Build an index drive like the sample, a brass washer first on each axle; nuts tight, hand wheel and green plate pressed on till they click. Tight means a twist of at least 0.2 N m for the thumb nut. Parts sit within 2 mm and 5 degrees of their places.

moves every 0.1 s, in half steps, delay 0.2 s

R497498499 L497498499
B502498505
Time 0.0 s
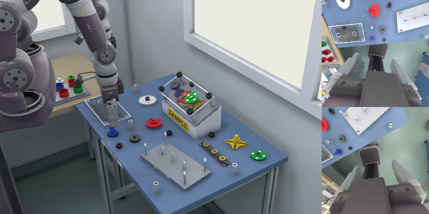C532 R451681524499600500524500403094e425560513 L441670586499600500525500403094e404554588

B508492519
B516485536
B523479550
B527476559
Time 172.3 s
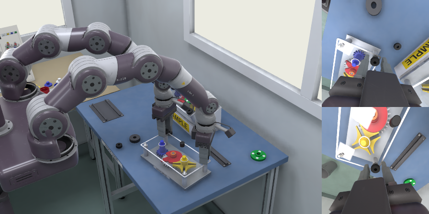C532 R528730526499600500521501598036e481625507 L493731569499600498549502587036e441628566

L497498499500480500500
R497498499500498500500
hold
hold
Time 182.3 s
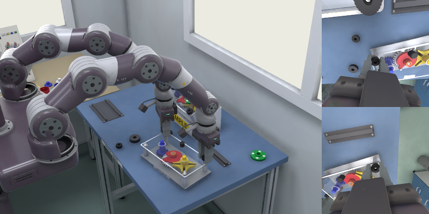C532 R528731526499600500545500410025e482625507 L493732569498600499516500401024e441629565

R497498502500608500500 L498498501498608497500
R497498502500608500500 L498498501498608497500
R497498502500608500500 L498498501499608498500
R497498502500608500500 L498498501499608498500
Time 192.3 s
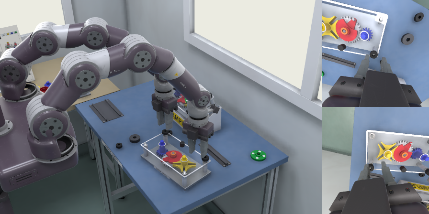C532 R521723526500600499413500550036e476615507 L493724571498600497429501570035e439624567

R444492498500416500500 L498494516497412502500
R444494498498416501500 L498496516497412502500
R445494500498414501500 L499496517497410499500
R445494500498414501500 L499496517497410499500
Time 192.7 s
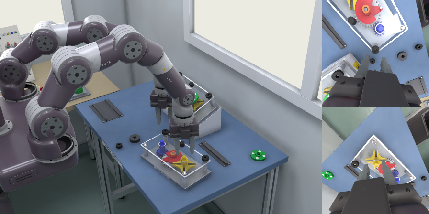C532 R509721526501600500401501486039e470608507 L493723575500600494400501509035e438623570

R444494498499416503500 L498494516496412498503
R446494497501416502500 L499494517496412498500
R446494497500416500503 L499498517497412499500
R445494500498416501500 L499500517496412498500
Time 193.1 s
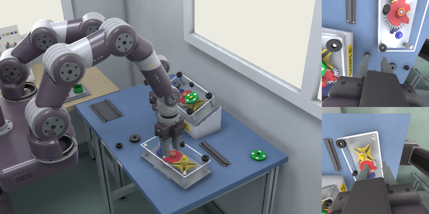C532 R497721525501600500430500428039e464604508 L494723578505600494417501444038e437621573

R445494500498414501500 L500504519498412497500
R446494497500414500500 L500508519499412498500
R448496498499420503500 L502518521499412496500
R452496500498426501500 L503530522499412496500
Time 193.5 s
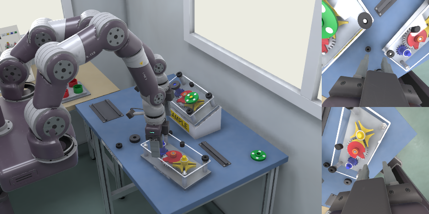C532 R485720525501600500489500401042e458600508 L494723582510599497471500404038e436620574

R461496499500440500500 L503544519501422497500
R473496499501462502500 L507556517501440497500
R486498500499480503500 L508556512501462497500
R493498500498492501500 L504544507502482499500
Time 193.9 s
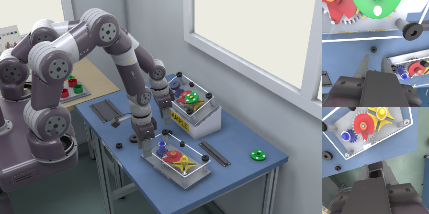C532 R475719525501600500543500410042e453597509 L495730587512599504535500406038e438625574

R497498499 L499524503
L497508499
hold
hold
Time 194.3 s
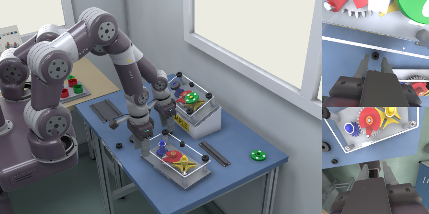C532 R473719525500600500552500414042e452596509 L496740589511599507552500414038e440634575

hold
L498506501
L498516501
L500524500499500498500
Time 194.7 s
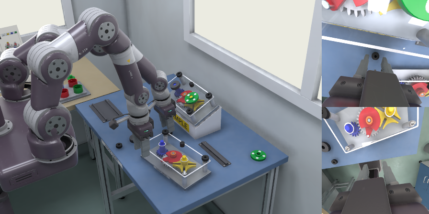C532 R473719525500600500551500414042e452597509 L496740589512599507551500414038e440634575

L500526500
L500524500
L501516502
L498508501
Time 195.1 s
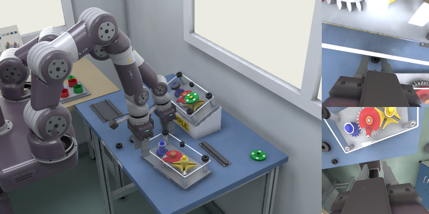C532 R473719525500600500551500414042e452597509 L496746589512599507551500414038e441638575

hold
L497498499
hold
L497498499500500500462
hold
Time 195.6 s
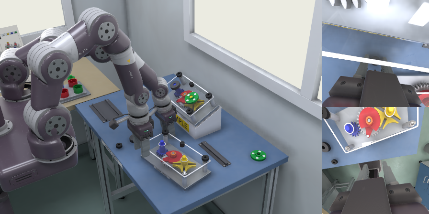C532 R473719525500600500551500414042e452597509 L496748589512599507551500414038e442641575

hold
hold
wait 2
R492502510 L497484499
R484508523 L493464500
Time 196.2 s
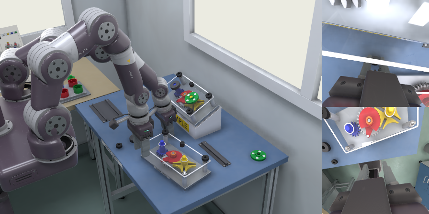C532 R473719525500600500551500414042e452597509 L496748589512599507551500414024e442641575

R471516543 L483442511500498500500
R461522561 L474430529500496500500
R453526571 L464440557500492500500
R449530579 L454458580499490503500
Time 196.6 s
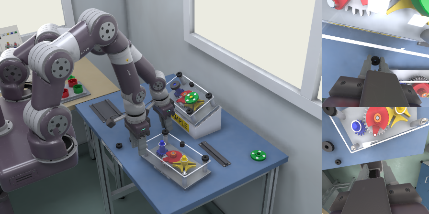C532 R469722532500600499551499414042e451598514 L494739591513599507552499415024e440633576

R448532582503500501500 L452474594499488503500
R450532581 L452482598501486502500
R451532578 L455486592503488501500
R450534576 L460486581503490501500
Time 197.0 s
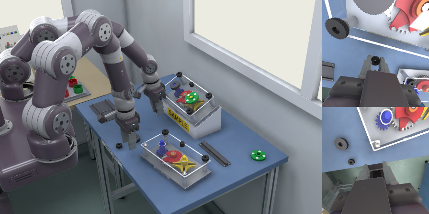C532 R459729549500600499551499414042e446605527 L485731608512599507559499419024e434623585

R454534568 L469490559500492500500
R462530556 L480492535500494500500
R475524538 L491496515
R487518520
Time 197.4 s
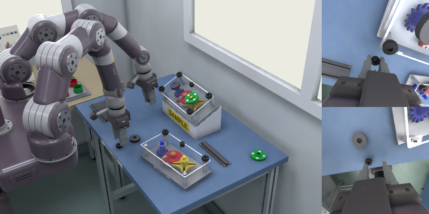C532 R449736565501600499551499414042e439614538 L477729624511599508564499423024e429621594

R494508506
R498502501
hold
R499498498
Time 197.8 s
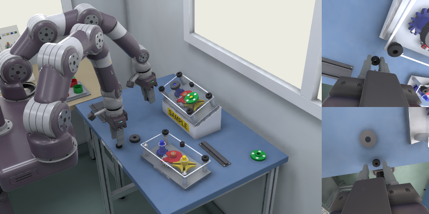C532 R446740569500600500551500414042e436619542 L477728625511599509565499424024e428621596

hold
hold
R501498497
R501498494 L499496496
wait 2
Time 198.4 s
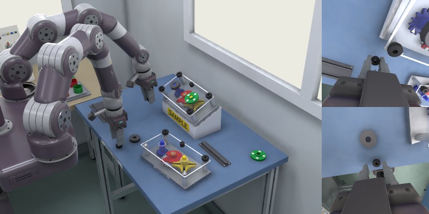C532 R446740569500600500551500414042e437619542 L476728625511599509565499424024e428621596

hold
R501506497
R501514494
R501522494
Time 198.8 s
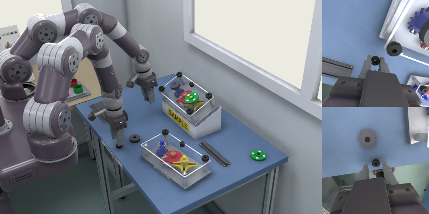C532 R447740569500600500551500414042e437619542 L477728625511599509565499424024e428621595

R501526497
R499524496
R501516497
hold
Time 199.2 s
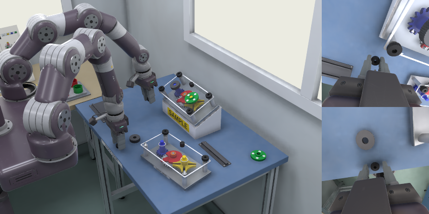C532 R447745568500600500551500414042e438623543 L477728625511599509565499424024e428621595

R499500498
R499498498500500500460
R499498498500500500460
R499498498500500500467
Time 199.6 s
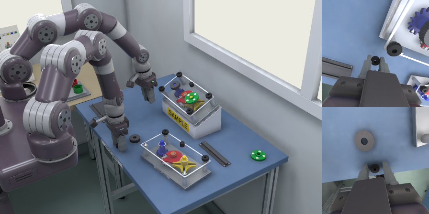C532 R447747568500600500551500414042e438625544 L477728625511599509565499424024e428621595

hold
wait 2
R499484498
R502466496
R513444484
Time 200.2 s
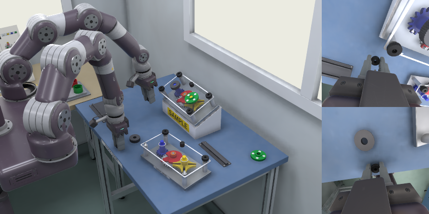C532 R447747568500600500551500414025e438625544 L477728625511599509565499424024e428621595

R526428471500498500500 L499498496
R544430454500496500500 L499496484
R561442441497496499500 L499494465
R570454432497496499500 L498490439
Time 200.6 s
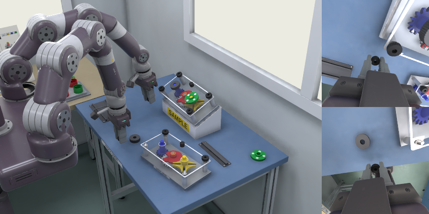C532 R451734564500600501552501415025e439615538 L477728624511599509565499424024e428621595

R574466427499494498500 L496488417
R575476425499494498500 L493488402
R577480423497494499500e525492472 L493486395e509470444
R577484423497494499500e540494445 L495486393
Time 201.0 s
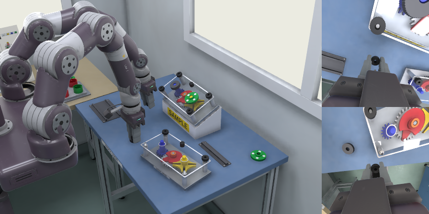C532 R467725550500600501555501417025e447605526 L476726610512599509565500424024e428616588

R578488422499494498500e540498445 L495488393
R578492422499494498500e541500449 L495490393
R578490425498494497500e543504453 L495488393
R578492425498494497500e541508456 L492490393
